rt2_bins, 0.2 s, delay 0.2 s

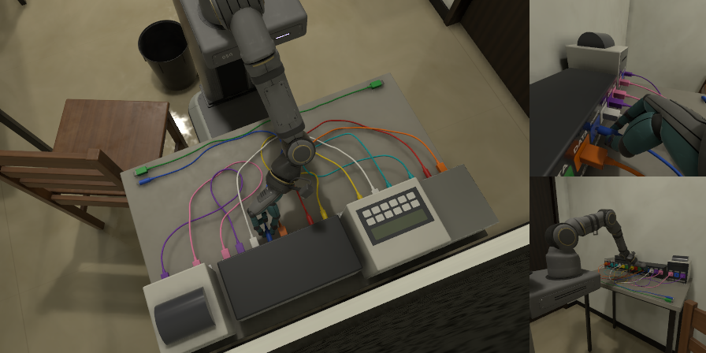R 641 -118 52, 64 -9 -77, -13 -99 1, 0, tips 13 30 104, 13 48 105, 6 38 53. Base. Camera 845 -157 974, -34 8 -94, 37 93 -5

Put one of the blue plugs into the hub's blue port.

0 128 128 127 128 128 128 254 128 128 128 128 128 128 128 128 128 128 128 128
